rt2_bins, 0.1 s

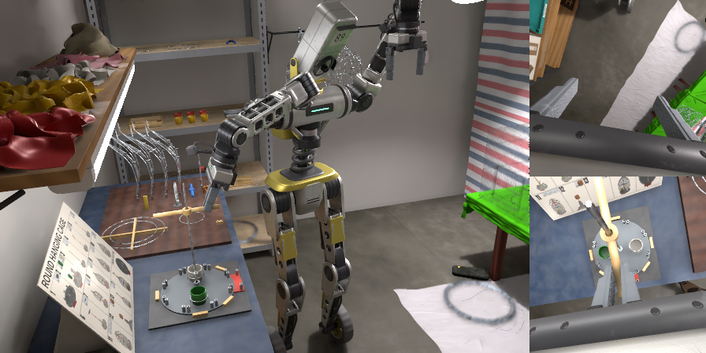R 391 -544 270, -10 -39 -91, -97 24 0, 10. L 380 136 531, 0 0 -100, 0 100 0, 110. Base. Camera 1430 -873 791, -83 40 -38, 46 89 -6

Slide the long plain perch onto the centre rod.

0 128 128 113 128 128 128 255 128 128 128 128 128 128 0 128 128 128
